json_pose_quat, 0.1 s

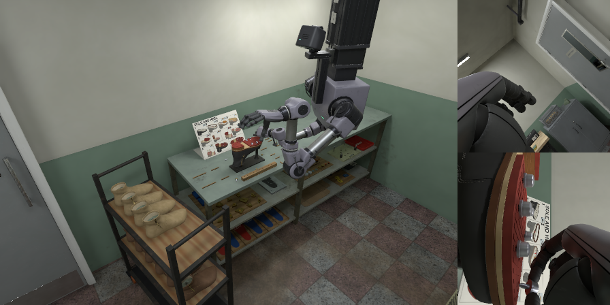R 330 -464 203, 9 -85 -52, 97 -5 25, 3, tips 15 32 108, 22 56 110, 5 44 68, -12 42 60, -27 39 54. L 514 339 673, 63 20 -75, -77 -1 -64, 96, tips 15 12 123, 26 -105 124, 5 -106 125, -16 -106 122, -40 -102 103. Base. Camera 679 1362 1232, -5 -84 -54, -100 9 -3
{"right": {"position": [0.330, -0.464, 0.203], "rotation": [0.406, 0.674, 0.555, -0.270], "gripper": 0.003, "thumb": [0.015, 0.032, 0.108], "index": [0.022, 0.056, 0.110], "middle": [0.005, 0.044, 0.068], "ring": [-0.012, 0.042, 0.060], "little": [-0.027, 0.039, 0.054]}, "left": {"position": [0.514, 0.339, 0.673], "rotation": [0.307, -0.690, 0.633, -0.173], "gripper": 0.096, "thumb": [0.015, 0.012, 0.123], "index": [0.026, -0.105, 0.124], "middle": [0.005, -0.106, 0.125], "ring": [-0.016, -0.106, 0.122], "little": [-0.040, -0.102, 0.103]}, "base": [0.000, 0.000, 0.000]}

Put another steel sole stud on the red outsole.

{"right": {"position": [0.330, -0.464, 0.202], "gripper": 0.000, "thumb": [0.016, 0.035, 0.107], "index": [0.022, 0.053, 0.108], "little": [-0.028, 0.039, 0.055]}}
